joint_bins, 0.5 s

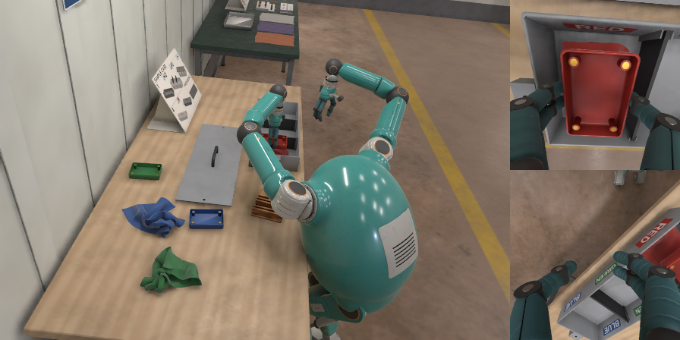R joints 148 98 -94 103 113 -103 -54, 462 -361 184, 0 0 -100, -1 100 0, 51, tips 0 -34 145, 12 33 147, -12 33 146. L joints 132 19 -72 59 -83 98 25, 535 -115 97, 0 -1 -100, 71 -71 1, 79, tips 0 51 145, 12 -45 147, -12 -45 147. Torso joints 336. Base. Camera -571 1069 1087, 58 -57 -58, -66 -75 8

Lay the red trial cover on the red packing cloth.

128 128 128 128 128 128 128 102 128 128 128 128 128 128 128 128 128 116 128 123 140 122 117 134 129 128 128 128 128 128 128 128 128 128 128 128 128 128
